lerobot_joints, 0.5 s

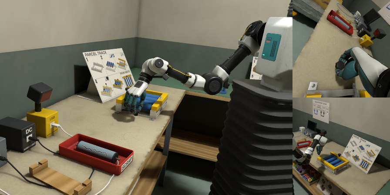R joints 33 1 79 25 -82 -40, 586 -169 62, 1 0 -100, 74 67 0, 28, tips 15 27 124, 21 70 125, 4 69 125, -12 66 122, -27 68 109. Torso joints 422. Base. Camera 829 902 479, -24 -92 -30, -97 22 10
{"j1.pos": 32.6, "j2.pos": 1.4, "j3.pos": 78.7, "j4.pos": 25.4, "j5.pos": -82.2, "j6.pos": -39.6, "grip.pos": 29, "thumb_x.pos": 15.2, "thumb_y.pos": 26.7, "thumb_z.pos": 123.7, "index_x.pos": 21.1, "index_y.pos": 70.2, "index_z.pos": 125.0, "middle_x.pos": 4.1, "middle_y.pos": 69.1, "middle_z.pos": 124.7, "ring_x.pos": -12.2, "ring_y.pos": 66.0, "ring_z.pos": 121.6, "little_x.pos": -27.5, "little_y.pos": 68.0, "little_z.pos": 109.4, "t1.pos": 421.5, "forward.pos": 0.0, "left.pos": 0.0, "turn_left.pos": 0.0}

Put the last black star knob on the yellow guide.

{"j1.pos": 32.9, "j2.pos": 1.5, "j3.pos": 79.4, "j4.pos": 25.4, "j5.pos": -83.3, "j6.pos": -39.2, "grip.pos": 13, "thumb_x.pos": 16.4, "thumb_y.pos": 43.8, "thumb_z.pos": 118.8, "index_x.pos": 20.4, "index_y.pos": 57.7, "index_z.pos": 122.0, "middle_x.pos": 4.6, "middle_y.pos": 61.7, "middle_z.pos": 122.2, "ring_x.pos": -12.2, "ring_y.pos": 65.1, "ring_z.pos": 121.6, "little_x.pos": -27.5, "little_y.pos": 67.1, "little_z.pos": 109.4, "t1.pos": 421.5, "forward.pos": 0.0, "left.pos": 0.0, "turn_left.pos": 0.0}
